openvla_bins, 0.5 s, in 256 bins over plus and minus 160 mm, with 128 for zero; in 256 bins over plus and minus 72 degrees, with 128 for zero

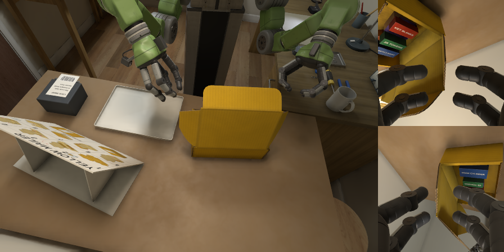R -52 -98 559, 46 80 38, 29 -54 79, 30, tips 19 -23 146, 18 23 147, -18 23 147, -18 -23 147. L 315 -97 597, -41 89 19, 73 44 -52, 30, tips 19 23 130, 18 -23 131, -18 -23 131, -18 23 131. Base. Camera 642, 6 -56 -82

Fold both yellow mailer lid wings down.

140 142 128 133 130 130 61 128 128 128 128 128 128 128 128 128 128 128 128 121 146 126 132 129 129 61 128 128 128 128 128 128 128 128 128 128 128 128 128 128 128
